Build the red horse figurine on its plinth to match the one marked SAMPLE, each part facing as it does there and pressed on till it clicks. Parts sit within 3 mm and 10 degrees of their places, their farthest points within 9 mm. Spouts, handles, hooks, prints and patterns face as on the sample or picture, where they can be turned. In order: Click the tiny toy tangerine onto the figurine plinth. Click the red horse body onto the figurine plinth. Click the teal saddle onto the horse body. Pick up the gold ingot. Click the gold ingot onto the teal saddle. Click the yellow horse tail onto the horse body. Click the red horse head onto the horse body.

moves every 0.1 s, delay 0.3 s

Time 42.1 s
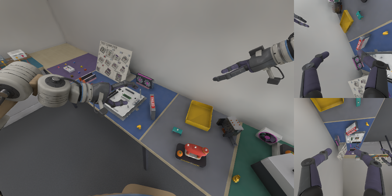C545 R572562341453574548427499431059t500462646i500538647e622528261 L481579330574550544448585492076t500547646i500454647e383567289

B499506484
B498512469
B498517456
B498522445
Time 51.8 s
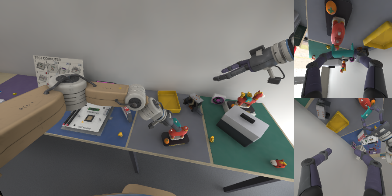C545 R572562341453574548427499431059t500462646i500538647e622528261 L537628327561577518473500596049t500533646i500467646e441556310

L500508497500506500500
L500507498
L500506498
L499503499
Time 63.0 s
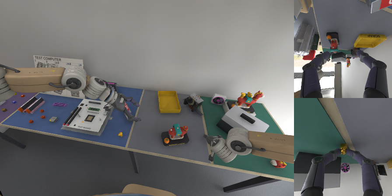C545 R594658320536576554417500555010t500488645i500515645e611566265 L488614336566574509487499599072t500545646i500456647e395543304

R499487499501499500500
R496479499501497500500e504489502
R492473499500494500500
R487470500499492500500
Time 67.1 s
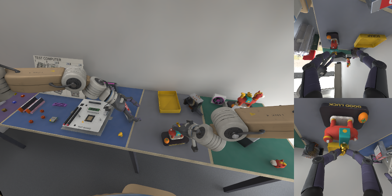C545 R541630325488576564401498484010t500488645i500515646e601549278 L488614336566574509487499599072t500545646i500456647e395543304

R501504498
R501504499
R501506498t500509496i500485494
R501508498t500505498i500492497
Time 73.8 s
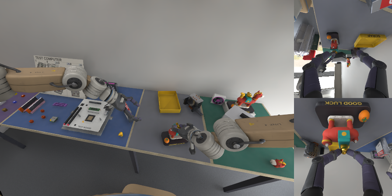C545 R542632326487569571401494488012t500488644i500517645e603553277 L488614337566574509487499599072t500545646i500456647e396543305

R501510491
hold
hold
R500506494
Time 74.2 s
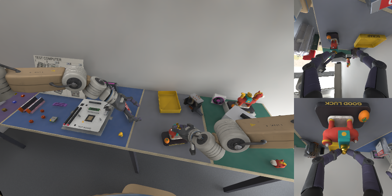C545 R542632326488569571401494488012t500488645i500517646e603553276 L488614336566574509487499599072t500545646i500456647e395543304

R500502496
R500499497
R500497498
R500496498
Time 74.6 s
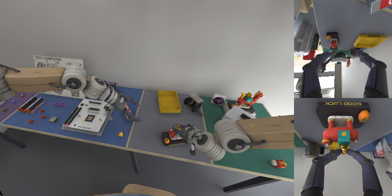C545 R542632325488570571401495488012t500488645i500516646e603553276 L488613336566574509487499599072t500545646i500456647e395543304

R500495498
Rt500506498i500491497
R500496499t500507497i500490496
Rt500508497i500489496
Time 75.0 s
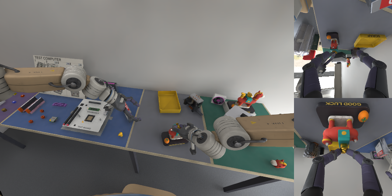C545 R541631325487571569401495487011t500488645i500515646e603553276 L488613336566574509487499599072t500545646i500456647e395543304

Rt500509496i500488495
Rt500510496i500487495
Rt500510496i500485494
Rt500508497i500488496 L499499498500499500500t500494500i500506500
Rt500502499i500496499 L495500496499494501500t500488500i500512500
Rt500499500i500501500 L490502493499488503500t500488500i500512500
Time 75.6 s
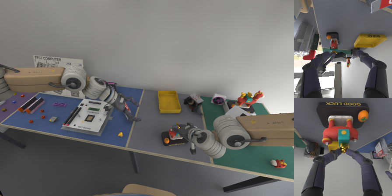C545 R541631325488571569401495487008t500489645i500514646e603553276 L488613336566574509487499599072t500545646i500456647e395543304

Rt500497500i500503500 L485506490499485503500t500488500i500512500
R501496498t500495500i500505500 L482509489498483503500t500496499i500506499
R503489499t500488500i500510500 L479512488498483503500t500488497i500517496
R505481502t500489500i500508500e503487501 L478515488499483503500t500496499i500505499
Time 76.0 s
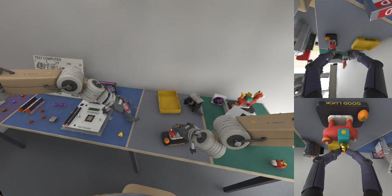C545 R541630325487571570401495488012t500487646i500516647e603553276 L482616334561577519469500595045t500531646i500469647e391544302

R508477515e502481501 L478518488500482502500t500489497i500515496
R512476529499501500500 L479519488500482501500t500503502i500495502
R514478539498501499500 L479520488500483501500t500504502
R515482544498500499500 L479521488500483501500
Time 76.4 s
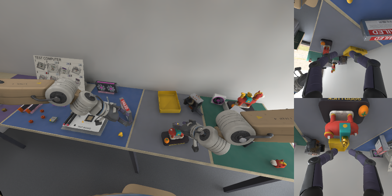C545 R543623329487571570401495487031t500476646i500524647e604547276 L474622330552579532448500585029t500524644i500478644e385547298

R514486544498500500500 L481521489501483500500
R513488542e490491505 L483521490502483499500
R512490538499501500500 L486520492502483499500
R510494530 L489518494502484499500
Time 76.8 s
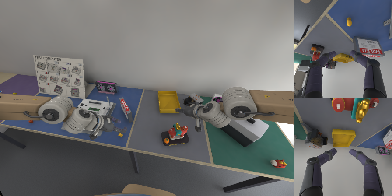C545 R549616347488573567401495488033t500475646i500525647e604542277 L464632326542579544427500569037t500527646i500474646e381554292

R508496523 L492515495502487499500e503516497
R506497515500500500500 L495510497502489499500
R503498507 L498508498502493499500
R501498501 L499507499501496499500
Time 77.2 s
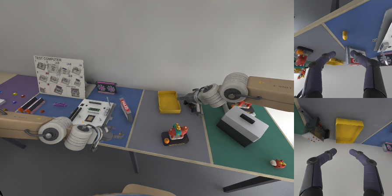C545 R554614362489574566401495489033t500475646i500525647e600540279 L458640324531578555413500550038t500527646i500473646e381562289

L500505499
L501501499
hold
hold
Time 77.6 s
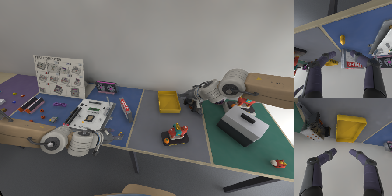C545 R554613364489574566401495489033t500475646i500525647e598540280 L457644324528577558410500543038t500527646i500473646e382566288

hold
L503507502
L504515505
L504518505501499501500
L504517505
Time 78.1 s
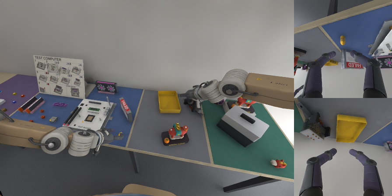C545 R554613364489574566401495489033t500475646i500525647e598540280 L458645325528577558410500543038t500527646i500473646e383567288

L503515504
L502511503
L502507502
L502505501
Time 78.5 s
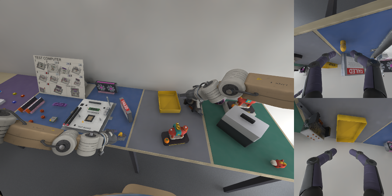C545 R554613364489574566401495489033t500475646i500525647e598540280 L459653327527576559409499542038t500527646i500473646e387571289

hold
hold
hold
Lt500495500i500504500
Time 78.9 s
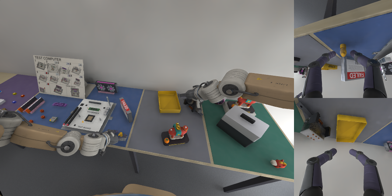C545 R554613364489574566401495489033t500475646i500525647e598540280 L460656328527576559409499542038t500527646i500473646e389573290

hold
L500499499t500495500i500504500
Lt500495500i500504500
Lt500495500i500504500
Lt500495500i500504500
Lt500495500i500504500
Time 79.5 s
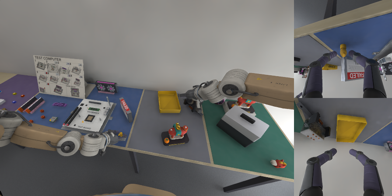C545 R554613364489574566401495489033t500475646i500525647e598540280 L460656328527576559409499542029t500522646i500477646e389573290

Lt500495500i500504500
Lt500495500i500504500
Lt500495500i500504500
Lt500497499i500504499
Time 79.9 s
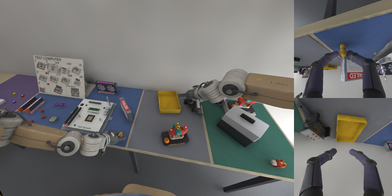C545 R554613364489574566401495489033t500475646i500525647e598540280 L460656328527576559409499542018t500516646i500481646e389573290

Lt500491495i500514494
Lt500485492i500523489
Lt500483491i500526487
L502495498500501500500t500483492i500526488
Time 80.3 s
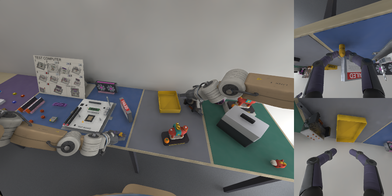C545 R554613364489574566401495489033t500475646i500525647e598540280 L460656328527576559409499542013t500513646i500483646e388573290

L504489498500502500500t500483492i500526488
L509484499500505500500
L515482499500510500500
L522480498500514500500
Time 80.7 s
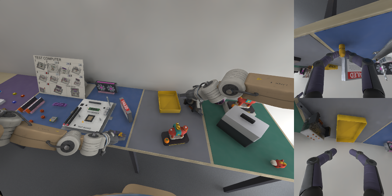C545 R554613364489574566401495489033t500475646i500525647e598540280 L461653328528577558410499544010t500512645i500485645e388572290

L528479498500515500500e510487515
L536478498500516500500e517487520
L541479498499516500500t500481491i500527487e523489521
L545479498499516500500e528490522
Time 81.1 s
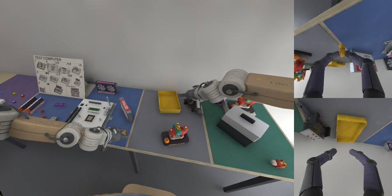C545 R554613364489574566401495489033t500475646i500525647e599540280 L470646328538576552420499559010t500512645i500485645e389567294

L545480497500515500500t500480490i500528485e531490521
L546481497500515500500
L546482498500515500500
L547483498500515500500
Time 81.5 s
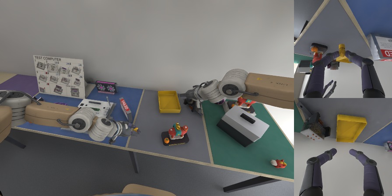C545 R554613364489574566401495489033t500475646i500525647e598540280 L489637327549576541436500577010t500511645i500485645e400562303

L545486498500515500500
L541488498500514500500
L537489498500514500500
L532492498500514500500e529492505
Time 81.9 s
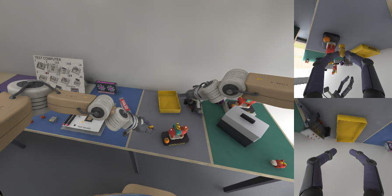C545 R554613364489574566401495489033t500475646i500525647e598540280 L509631326557577529455500589010t500511645i500485645e416559309

L527494498500513500500e526492504
L522497498500512500500e522495502
L516498499500511500500
L511500499500509499500
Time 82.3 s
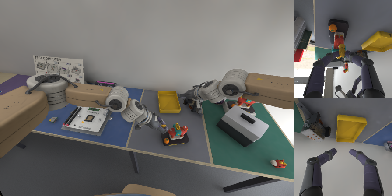C545 R554613364489574566401495489033t500475646i500525647e598540280 L524628325562577516475500597010t500511645i500485645e428556311

L507503499
L504502499
hold
L500499499
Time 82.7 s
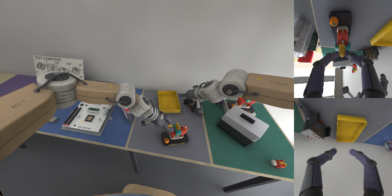C545 R554613364489574566401495489033t500475646i500525647e598540280 L530629325564577508487500599010t500511645i500485645e433556311

hold
L499499499500501500500
hold
hold
L500498499501495501500
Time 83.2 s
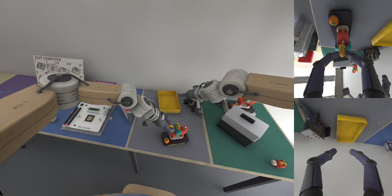C545 R554613364489574566401495489033t500475646i500525647e598540280 L531629325564576508487500599010t500511645i500485645e434556311

L500498499502491502500
L500499499502491501500
L500499499502493501500
L500498499501496501500
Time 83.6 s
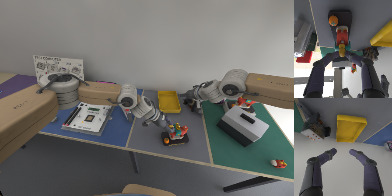C545 R554613364489574566401495489033t500475646i500525647e598540280 L531629325562577513481499598010t500511645i500485645e435556311

hold
hold
L499499499
hold
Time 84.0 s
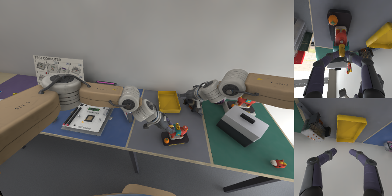C545 R554613364489574566401495489033t500475646i500525647e598540280 L531629325560578518474497597010t500511645i500485645e436557311

hold
L498499499
hold
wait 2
L500500499499499500500
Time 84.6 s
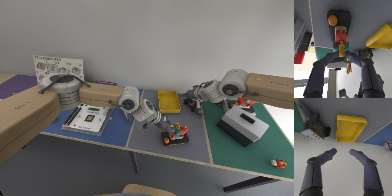C545 R554613364489574566401495489033t500475646i500525647e598540280 L530630325560578518474497597010t500511645i500485645e435557311

L501502499
L501503499
L500503499
L499503499
L499503499
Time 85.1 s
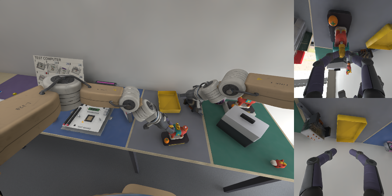C545 R554613364489574566401495489033t500475646i500525647e598540280 L531631325560578518473498596010t500511645i500485645e436557310

L500502499
L500502499
L499503499
L498504499
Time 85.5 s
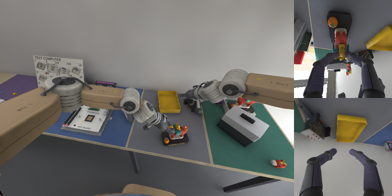C545 R554613364489574566401495489033t500475646i500525647e598540280 L531633325560578518474498596010t500511645i500485645e436559310

L498506499t500479489i500532483
L498508498t500478488i500532482
L497509498
L497510498i500532483
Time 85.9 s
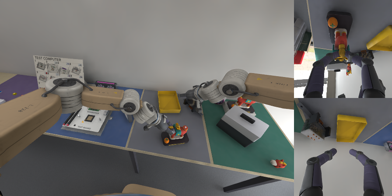C545 R554613364489574566401495489033t500475646i500525647e598540280 L531634326561577518473498596010t500511645i500485645e436560310

L496510498
hold
hold
L495509498
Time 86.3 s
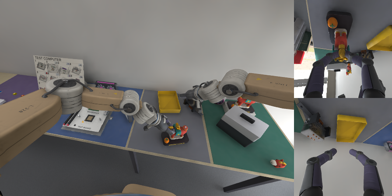C545 R554613364489574566401495489033t500475646i500525647e598540280 L531634326561577518473498596010t500511645i500485645e436560310

L496506498
L498502498
L498499498
L499497499
L499495499
L499493499
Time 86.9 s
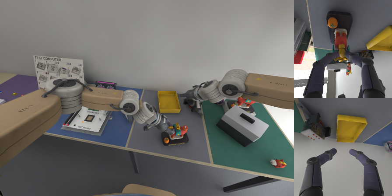C545 R554613364489574566401495489033t500475646i500525647e598540280 L531634326560578518473498596009t500511645i500485645e436560310

L499493499
hold
hold
hold
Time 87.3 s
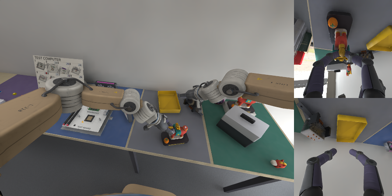C545 R554613364489574566401495489033t500475646i500525647e598540279 L531633325560578518473498596009t500511645i500485645e436559310

L499499498
L499502498
L499502498
hold
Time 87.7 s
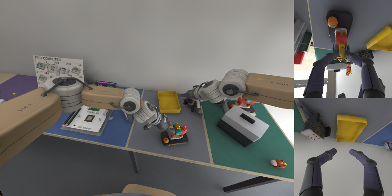C545 R554613364489574566401495489033t500475646i500525647e598540279 L531633325560578518473498596009t500511645i500485645e436559310

hold
hold
R509498492497506501500t500489500i500510500 Lt500489495i500517493
R519497486493512502500 Lt500501500i500501500
R525496482492515503500i500509500 Lt500502500i500498500
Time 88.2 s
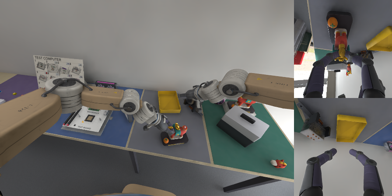C545 R554613364489574566401495489033t500475646i500525647e598540280 L531633325560578518473498596009t500511645i500485645e436559310

R527497479492516503500 L501498499t500503500i500496500
R529496477492517503500 L496492498t500510500i500490500
R531495476493517502500e509490495 L489485498t500512501i500490501
R531495475493517502500e510492494 L480480501i500494501
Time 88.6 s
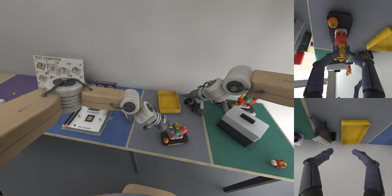C545 R564613357499581559401491511053t500465646i500534647e602538278 L531633326560578518473498596014t500514645i500484646e436559310

R533495474493518501500e510494494 L472478503500500499500e473483504
R534495474493518501500 L466478506t500501500
R535494473494518501500 L460479508500500499500
R536495472495518500500e511490491 L457482509500500499500
